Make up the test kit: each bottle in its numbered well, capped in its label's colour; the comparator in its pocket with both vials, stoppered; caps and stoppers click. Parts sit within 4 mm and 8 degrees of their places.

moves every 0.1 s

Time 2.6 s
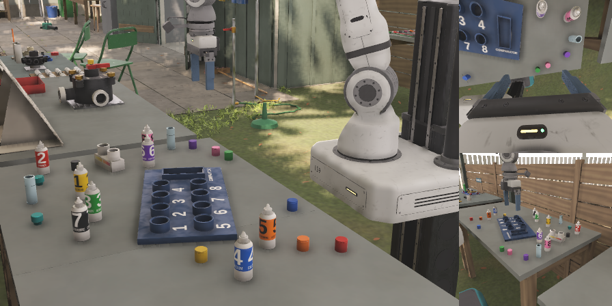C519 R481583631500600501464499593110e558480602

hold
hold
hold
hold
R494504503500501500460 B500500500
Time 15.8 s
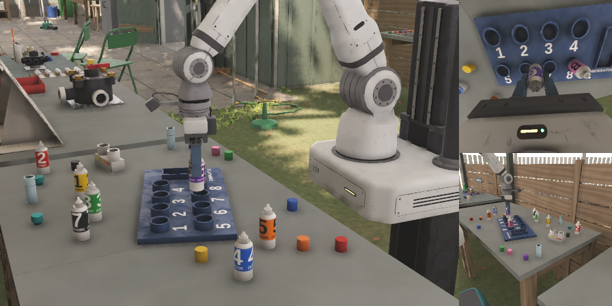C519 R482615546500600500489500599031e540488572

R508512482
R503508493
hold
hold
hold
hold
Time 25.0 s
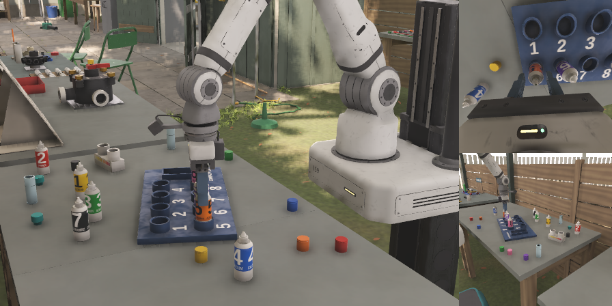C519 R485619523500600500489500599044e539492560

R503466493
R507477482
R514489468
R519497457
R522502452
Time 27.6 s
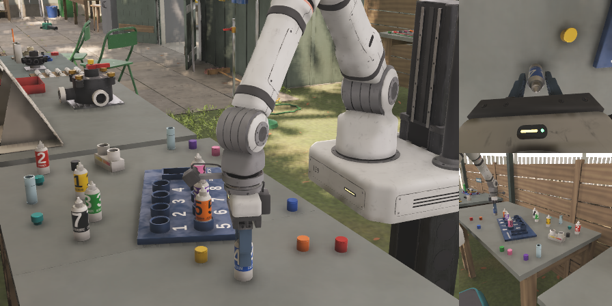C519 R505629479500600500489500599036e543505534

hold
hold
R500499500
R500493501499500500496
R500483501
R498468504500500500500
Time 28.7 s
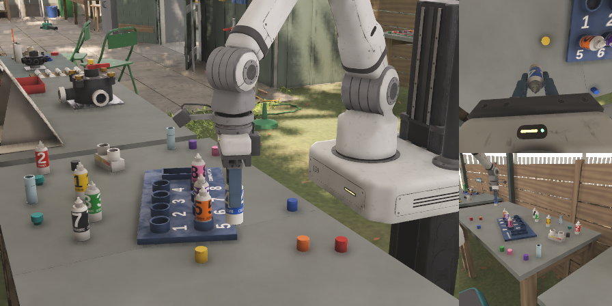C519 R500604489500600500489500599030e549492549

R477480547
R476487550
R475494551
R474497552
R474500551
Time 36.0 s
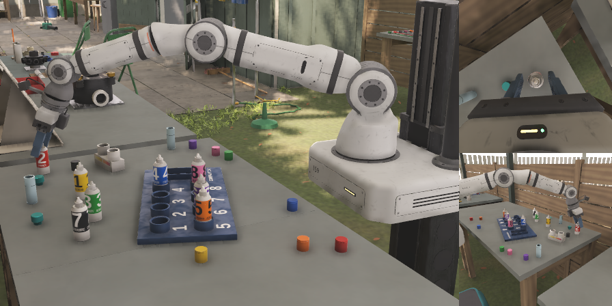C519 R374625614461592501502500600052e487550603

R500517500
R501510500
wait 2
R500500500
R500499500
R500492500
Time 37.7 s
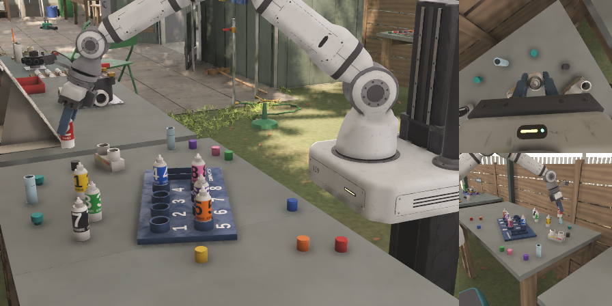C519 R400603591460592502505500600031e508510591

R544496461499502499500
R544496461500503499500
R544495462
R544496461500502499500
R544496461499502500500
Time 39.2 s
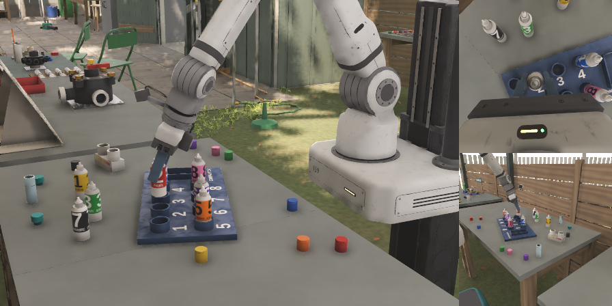C519 R460615539462592506514499599031e537491566

R502511500499500500500
R500503500
hold
hold
hold
R500504500
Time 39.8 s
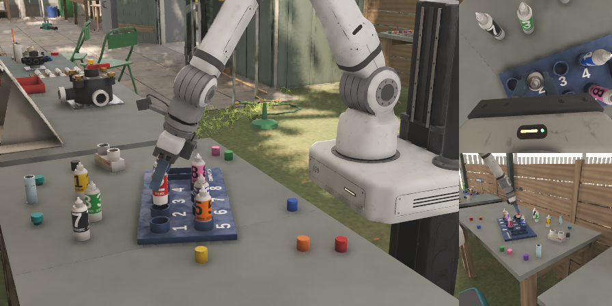C519 R460618538462592505514500599031e535492565

R500509500
R500512500
R500512500
R500512500
R500511500
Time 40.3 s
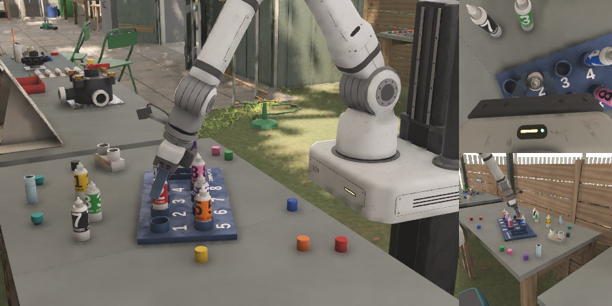C519 R460623538462592505514500599031e532495563

R500507500
hold
hold
hold
R501500500500500500513
hold
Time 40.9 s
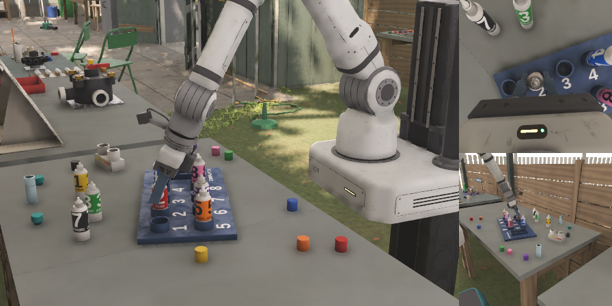C519 R460625538462592505514500599031e531496562

R500499500
hold
hold
hold
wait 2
R500496500
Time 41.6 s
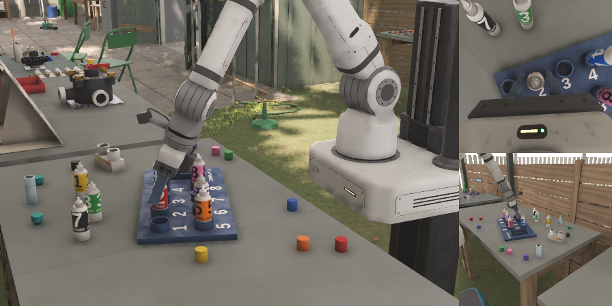C519 R460625538462592505514500599044e531496562

R501490500
R500477500500500500508
R500463500
R494457501500499499500
R483461501500497496500
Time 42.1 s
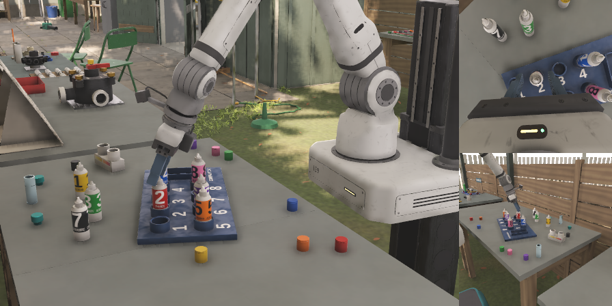C519 R459611538462592505514500599052e538490567

R471475501499495492500
R462490501499492487500
R459502501499490484500
R459509501499489484500
R460512502499490485500
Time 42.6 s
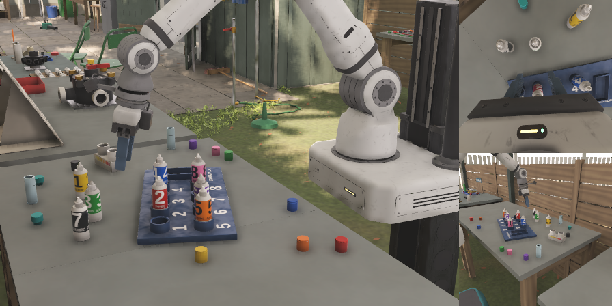C519 R441606539483598500500500600052e524499568

R460513503500491486500
R464511503500493489500
R473508502500495493500
R485503501500497497500
hold
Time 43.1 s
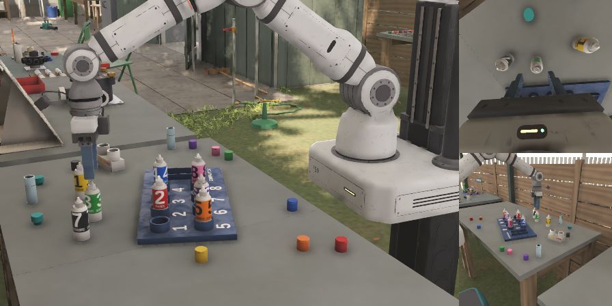C519 R426611540500600500489501599052e507516567

hold
hold
R500505500
R499513501501501500500
R499525501
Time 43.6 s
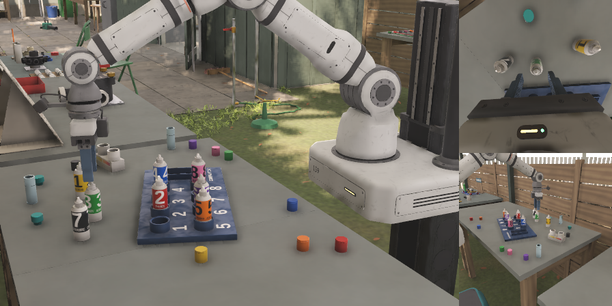C519 R425614540500600500489500599052e506517566

R499532501
R500532501
R501527501500500500476
R501518500
R500510500
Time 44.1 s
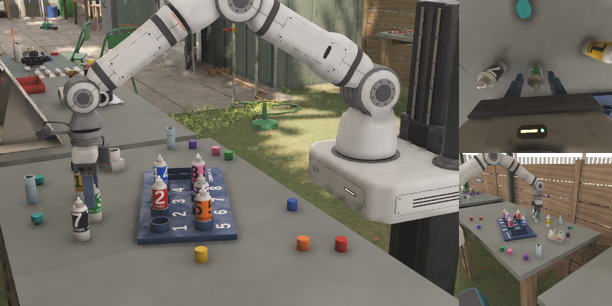C519 R425628541500600501490499599048e502523565

R500503500
hold
hold
R500499500
R500494500500500500496
R502487501
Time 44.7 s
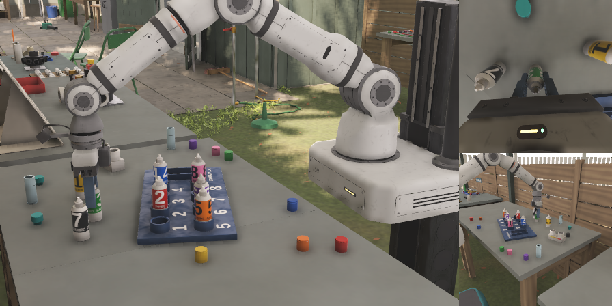C519 R425628541500600501490499599031e502523565

R512478505
R525473511
R537474516
R543479518
R547485519500500500500
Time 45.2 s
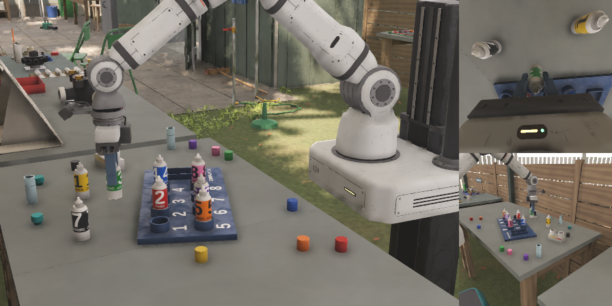C519 R438617547500600500490500599030e513508570

R548490520
R545496519
R539502517
R526508511
R514511506
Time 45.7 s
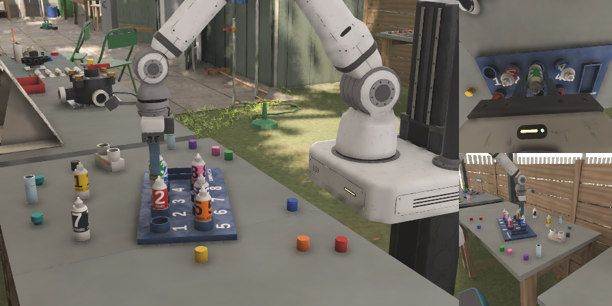C519 R459616555499600500490500599030e526496575

R504508502
hold
hold
hold
R500504500
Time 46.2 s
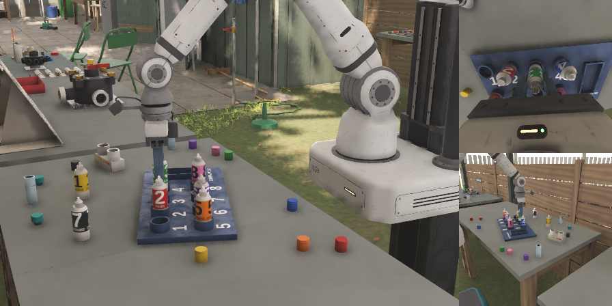C519 R460618556500600500490500599030e526496575

R500509501
R500513501
R500513500
R500512500
R500510500
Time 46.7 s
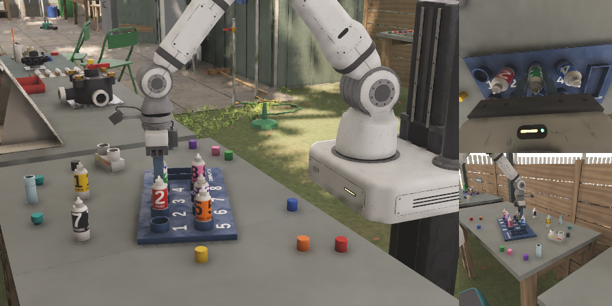C519 R460624556500600500490500599030e523498574

R500506500
R500502500
hold
hold
R500500500500500500514
hold
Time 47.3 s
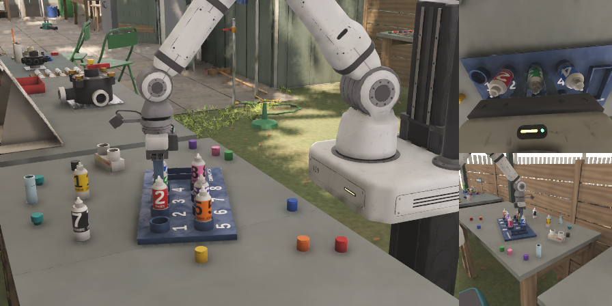C519 R460625556500600500490500599030e522499574

hold
hold
hold
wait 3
R500496500
R500490500
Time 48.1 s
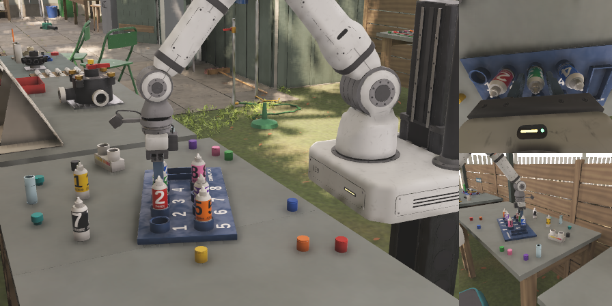C519 R460625556500600500490500599044e522499574

R500479500
R501466500
R495459502500500500508
R486461505
R472472509
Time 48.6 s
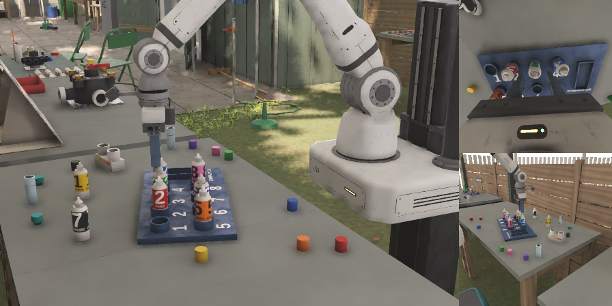C519 R457609557499600500490500599051e529494576

R459484513
R451496515
R449504516
R450508516
R450510516
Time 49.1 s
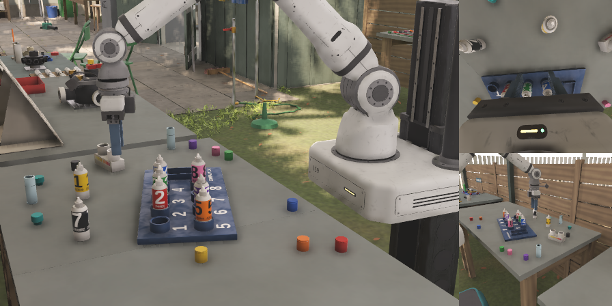C519 R434606564500600500490500599052e515504579

R451511516
R454511515
R463509512
R475506508
R486503505
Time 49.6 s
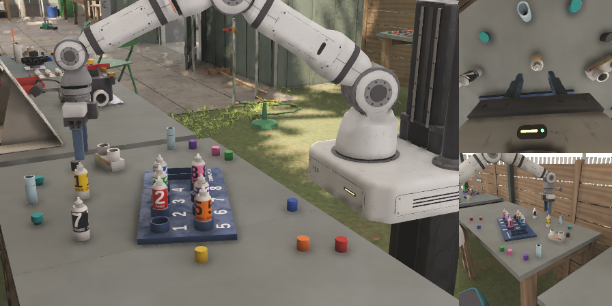C519 R413611571500600500490500599052e500521581

hold
hold
R500499499
hold
hold
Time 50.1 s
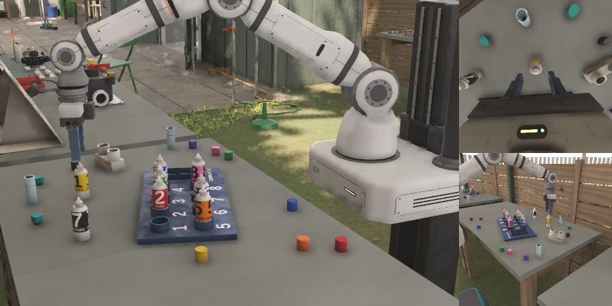C519 R411612571500600501490499599052e499522581

R500505500
R500512500499499500500
R500524500
R500532501
R500533500
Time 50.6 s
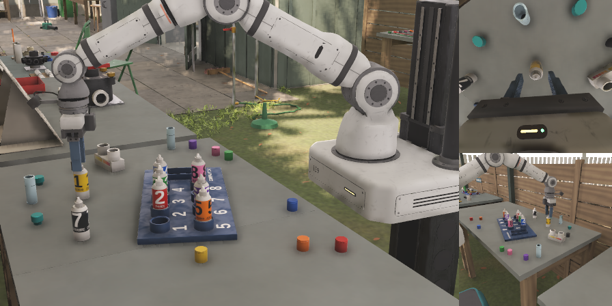C519 R411620571500600500489500599052e497526581

R500527500500500500475
R501518500
R500510500
hold
hold
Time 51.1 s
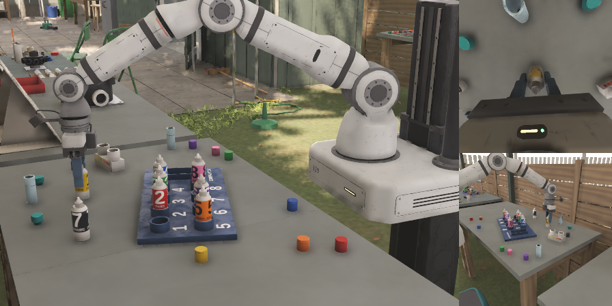C519 R411629571500600500489500599032e495530581

hold
R501498500
R501493500
R503486497
R512478488
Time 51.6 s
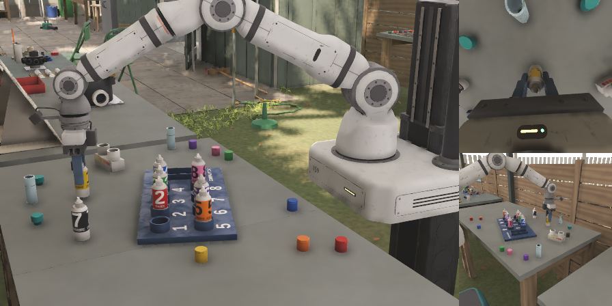C519 R412627571500600500489500599031e496528581

R523473478
R532474470
R537478465
R538482463
R539484462
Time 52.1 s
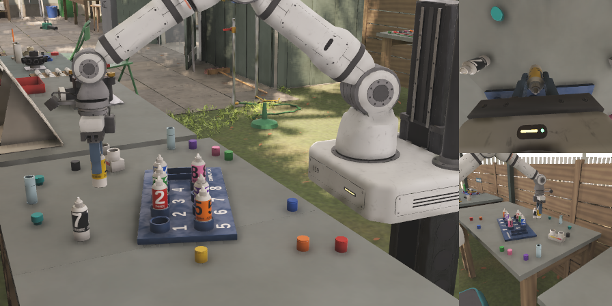C519 R427615556500600500489500599030e508512574

R539485462
R539486462
R539488462
R540490462
R540494462
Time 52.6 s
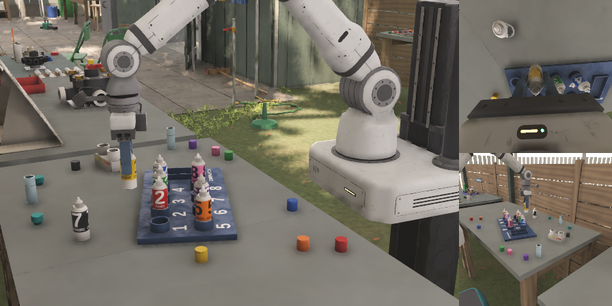C519 R448609536500600500489500599030e522501566

R538500462
R533513467
R526523474
R516525486
R507519494
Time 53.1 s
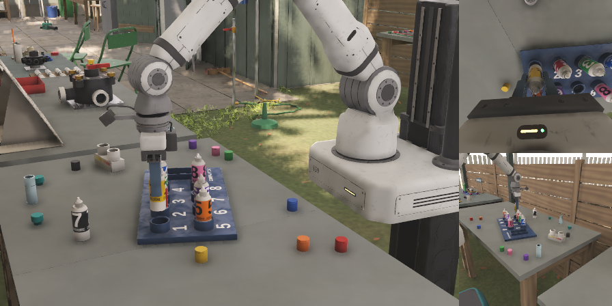C519 R463616521500600500489500599030e527500559

R501509499500500500500
R500503500
hold
hold
R500504501
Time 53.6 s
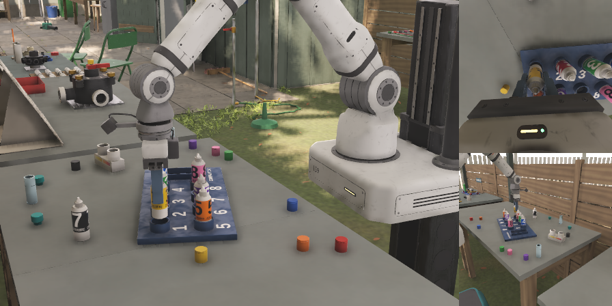C519 R463618521500600500489500599030e526501558

R499509501
R499513501
R499513500
R500512500
R500511500500501500500
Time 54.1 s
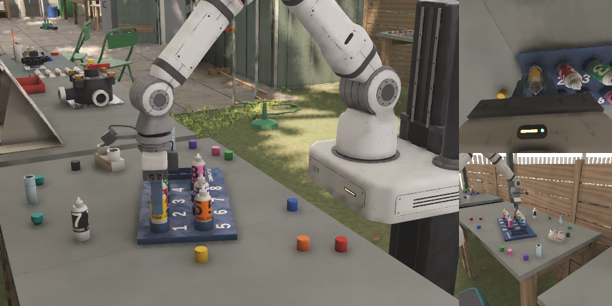C519 R463624521500600500489500599030e523504556

R501506500
R501502500
hold
hold
R500500500500500500513
hold
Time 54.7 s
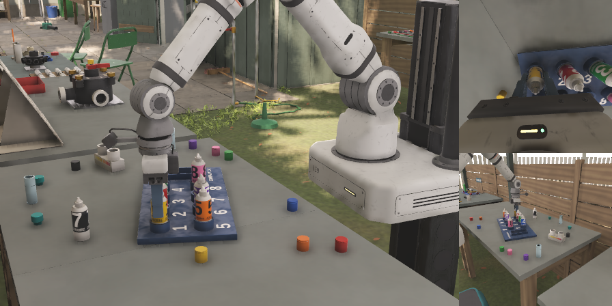C519 R463626521500600500490500599032e523504556

hold
hold
hold
hold
R500496500
R500490500
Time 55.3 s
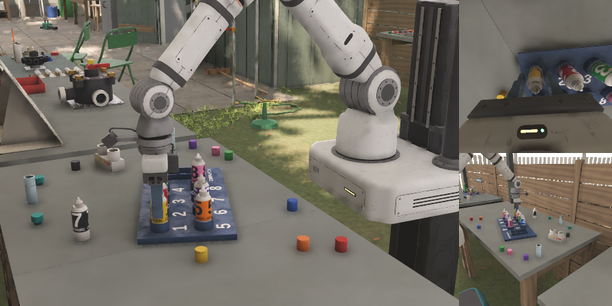C519 R463625521500600500490500599044e523504556

R500478500
R499465500
R493457500500500500508
R482456499
R469467498
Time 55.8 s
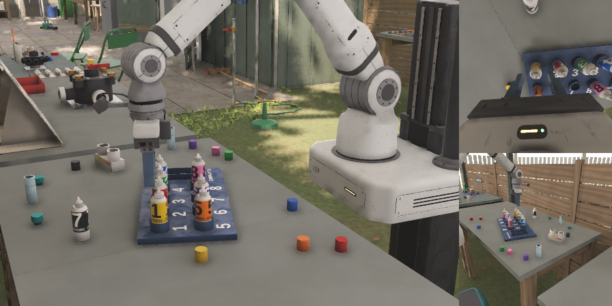C519 R458606521500600500490500599052e528499560

R457482497
R450499497
R448510496
R451516496
R454516497
